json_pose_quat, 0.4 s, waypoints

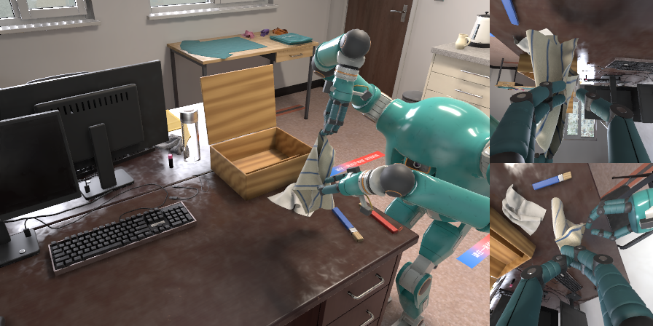R 550 -47 367, 25 0 -97, 48 87 12, 0, tips 0 -3 143, 12 -7 142, -12 4 146. L 600 18 239, 1 -84 -54, 100 1 1, 14, tips 0 15 144, 12 -16 145, -12 -16 145. Base. Camera 1256 599 810, -48 -72 -51, -83 55 1
{"right": {"position": [0.550, -0.047, 0.367], "rotation": [0.120, 0.254, 0.959, 0.031], "gripper": 0.000, "thumb": [0.000, -0.003, 0.143], "index": [0.012, -0.007, 0.142], "middle": [-0.012, 0.004, 0.146]}, "left": {"position": [0.600, 0.018, 0.239], "rotation": [0.342, 0.619, 0.622, -0.335], "gripper": 0.014, "thumb": [0.000, 0.015, 0.144], "index": [0.012, -0.016, 0.145], "middle": [-0.012, -0.016, 0.145]}, "base": [0.000, 0.000, 0.000]}

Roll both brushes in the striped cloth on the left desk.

{"right": {"thumb": [0.000, 0.019, 0.128], "index": [0.012, -0.019, 0.134], "middle": [-0.012, -0.018, 0.134]}, "left": {"position": [0.604, 0.005, 0.231], "gripper": 0.017, "thumb": [0.000, 0.018, 0.146], "index": [0.012, -0.017, 0.146], "middle": [-0.012, -0.017, 0.146]}}
